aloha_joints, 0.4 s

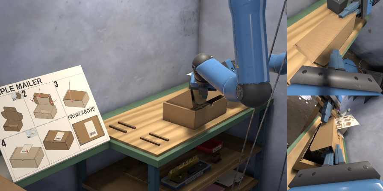R joints 16 2 78 74 -97 19, 446 -102 998, 11 96 -25, 55 16 82, 7. L joints -21 -24 120 24 -60 143, 363 24 993, 42 -53 -74, -79 -61 0, 0. Torso joints 845. Base. Camera -796 1324 1606, 72 -61 -34, -65 -76 0
[-0.360, -0.426, 2.095, 0.422, -1.044, 2.490, 0.00, 0.285, 0.035, 1.359, 1.285, -1.691, 0.339, 0.08, 0.845, 0.000, 0.000, 0.000]

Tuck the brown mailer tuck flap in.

[-0.376, -0.418, 2.018, 0.396, -0.962, 2.527, 0.00, 0.299, 0.017, 1.324, 1.314, -1.674, 0.189, 0.00, 0.845, 0.000, 0.000, 0.000]
